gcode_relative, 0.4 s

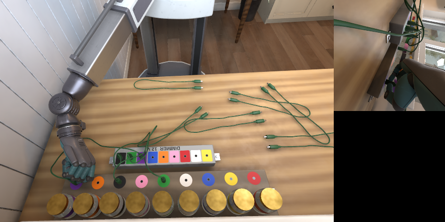R 883 -164 38, 85 -25 -46, 29 96 0, 0, tips 15 38 104, 19 58 104, 7 32 70, -8 29 64, -17 31 56. Base. Camera 964 146 582, -55 -11 -83, -13 99 -5

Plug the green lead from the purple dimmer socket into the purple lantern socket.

G91 G1 X-1.6 Y-3.9 Z-2.1 A0.0 B0.0 C0.0 S0.5
